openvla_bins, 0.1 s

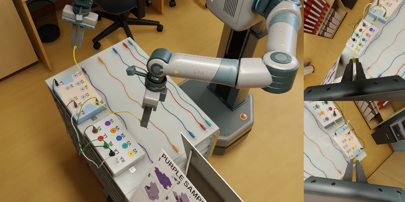R -318 -236 1352, -28 63 72, -95 -28 -13, 11. L -25 73 1141, -20 73 65, 13 -64 76, 11. Base. Camera 1241, 0 -56 -83

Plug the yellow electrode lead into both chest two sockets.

122 140 118 116 132 136 0 120 133 124 131 114 129 0 128 128 128
